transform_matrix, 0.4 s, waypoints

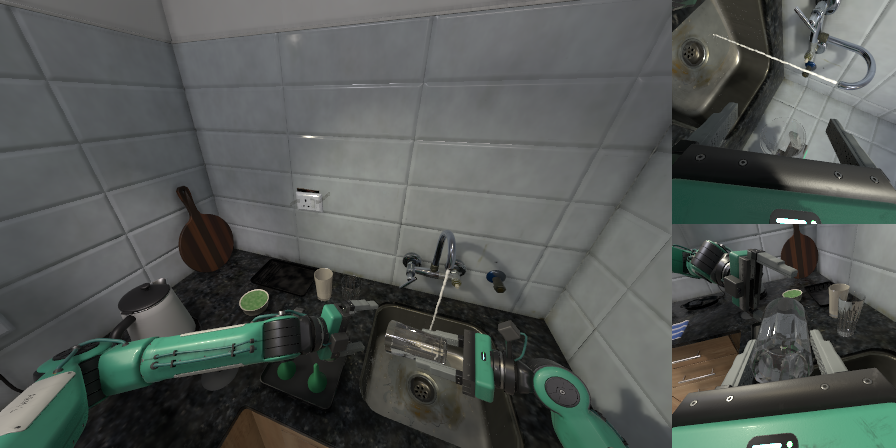R 470 -148 225, 36 91 -22, 93 -36 3, 63. L 519 -18 213, 48 -81 -34, 29 -22 93, 110. Base. Camera 145 10 697, 87 10 -47, 12 -99 0
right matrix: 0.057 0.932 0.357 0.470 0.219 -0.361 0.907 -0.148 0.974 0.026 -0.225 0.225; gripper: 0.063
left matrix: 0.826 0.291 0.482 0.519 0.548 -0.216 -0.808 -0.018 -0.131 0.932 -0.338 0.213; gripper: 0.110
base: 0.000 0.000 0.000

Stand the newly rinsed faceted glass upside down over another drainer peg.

right matrix: -0.019 0.985 0.170 0.478 0.232 -0.161 0.959 -0.070 0.973 0.058 -0.225 0.252; gripper: 0.046
left matrix: 0.845 0.146 0.514 0.556 0.485 -0.613 -0.623 0.064 0.224 0.776 -0.589 0.260
